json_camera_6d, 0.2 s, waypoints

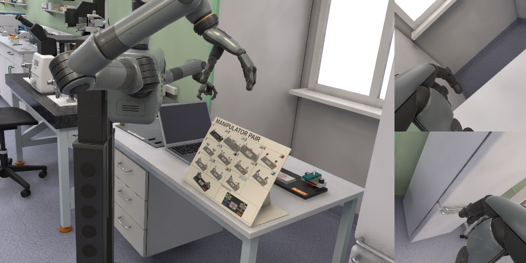R 75 -128 1008, -7 95 31, 98 13 -17, 96, tips 17 -13 122, 29 106 123, 6 107 125, -18 107 121. L 53 -192 2328, -8 95 30, -86 9 -50, 37, tips 17 -9 114, 27 -83 116, 6 -44 75, -13 -40 66. Base. Camera 715, 7 -95 -31
{"right": {"position": [0.075, -0.128, 1.008], "rotation": [0.203, -0.294, 0.934, 0.977, 0.130, -0.171], "gripper": 0.096, "thumb": [0.017, -0.013, 0.122], "index": [0.029, 0.106, 0.123], "middle": [0.006, 0.107, 0.125], "ring": [-0.018, 0.107, 0.121]}, "left": {"position": [0.053, -0.192, 2.328], "rotation": [0.505, 0.298, -0.810, -0.860, 0.091, -0.502], "gripper": 0.037, "thumb": [0.017, -0.009, 0.114], "index": [0.027, -0.083, 0.116], "middle": [0.006, -0.044, 0.075], "ring": [-0.013, -0.040, 0.066]}, "base": [0.000, 0.000, 0.000]}

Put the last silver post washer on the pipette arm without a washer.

{"right": {"position": [0.075, -0.128, 1.007], "rotation": [0.203, -0.294, 0.934, 0.977, 0.129, -0.171], "gripper": 0.096, "thumb": [0.017, -0.013, 0.122], "index": [0.029, 0.106, 0.124], "middle": [0.006, 0.107, 0.125], "ring": [-0.018, 0.107, 0.121]}, "left": {"position": [0.053, -0.192, 2.328], "rotation": [0.505, 0.298, -0.810, -0.860, 0.092, -0.502], "gripper": 0.038, "thumb": [0.017, -0.010, 0.114], "index": [0.027, -0.083, 0.116], "middle": [0.006, -0.044, 0.074], "ring": [-0.013, -0.040, 0.067]}, "base": [0.000, 0.000, 0.099]}
